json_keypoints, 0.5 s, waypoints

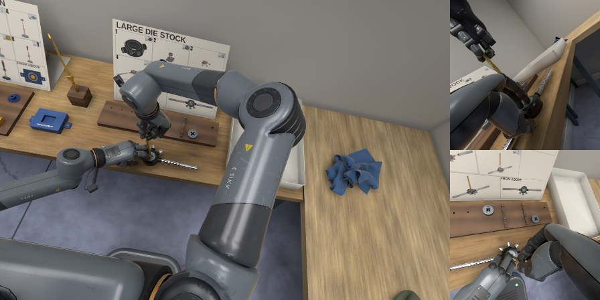R 498 8 178, -33 33 -88, 63 -62 -47, 0, tips 17 38 123, 24 52 124, 6 54 124, -13 40 62. L 475 36 29, 33 -39 -86, -51 69 -51, 30, tips 17 -24 123, 26 -70 125, 6 -70 124, -13 -40 67. Base. Camera 112 -178 882, 48 -8 -87, 15 -97 18
{"right": {"points": [536.8, -32.0, 283.8, 491.4, 14.4, 182.3, 503.9, 2.0, 173.0], "thumb": [16.8, 38.0, 123.0], "index": [23.9, 52.1, 124.3], "middle": [5.6, 54.0, 123.9], "ring": [-13.2, 40.4, 62.0]}, "left": {"points": [435.8, 83.3, 131.6, 462.5, 53.3, 15.7, 488.2, 18.7, 41.5], "thumb": [16.7, -23.6, 123.4], "index": [25.6, -70.2, 124.7], "middle": [5.6, -70.4, 124.5], "ring": [-13.1, -40.2, 66.6]}, "base": [0.0, 0.0, 0.000]}

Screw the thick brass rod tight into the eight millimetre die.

{"right": {"points": [479.3, -47.8, 282.2, 500.9, 13.6, 180.8, 494.9, -3.2, 171.4], "thumb": [17.5, 46.8, 119.9], "index": [24.0, 47.7, 122.3], "middle": [5.6, 49.8, 122.2], "ring": [-13.3, 41.4, 57.2]}, "left": {"points": [436.7, 82.7, 120.9, 461.9, 53.5, 5.0, 486.1, 21.3, 27.5], "thumb": [16.0, -23.1, 123.4], "index": [25.6, -69.4, 125.5], "middle": [5.6, -62.7, 124.4], "ring": [-13.3, -40.1, 66.0]}, "base": [0.1, 0.0, 0.000]}
